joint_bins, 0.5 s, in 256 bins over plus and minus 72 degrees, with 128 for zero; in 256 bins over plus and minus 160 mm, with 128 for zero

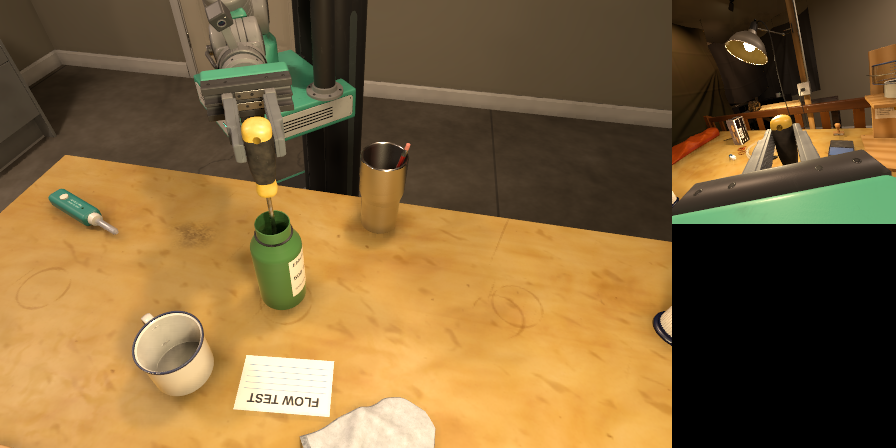R joints -66 -21 49 101 -7 -37 -4, 280 583 1034, 31 95 -2, 95 -31 0, 32. Torso joints 388. Camera 410 950 1300, -37 -59 -72, -84 54 -1

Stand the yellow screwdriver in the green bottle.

129 139 138 125 124 110 123 3 128
